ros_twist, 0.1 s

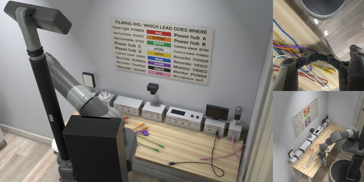R 406 212 34, 8 5 -100, -52 86 0, 0, tips 0 -13 158, 30 106 171, 0 8 160, -30 108 170. Base. Camera -809 -318 1312, 79 17 -59, 16 -99 -6

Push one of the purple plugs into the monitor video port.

twist: {linear: {x: -0.023, y: 0.044, z: 0.115}, angular: {x: 0.05, y: 0.01, z: -0.04}}
gripper: {position: 0.000}
thumb: {thumb_x: 0.000, thumb_y: 0.000, thumb_z: 0.000}
index: {index_x: 0.000, index_y: 0.000, index_z: 0.000}
middle: {middle_x: 0.000, middle_y: 0.000, middle_z: 0.000}
ring: {ring_x: 0.000, ring_y: -0.017, ring_z: 0.012}
cmd_vel: {linear: {x: 0.000, y: 0.000}, angular: {z: 0.00}}
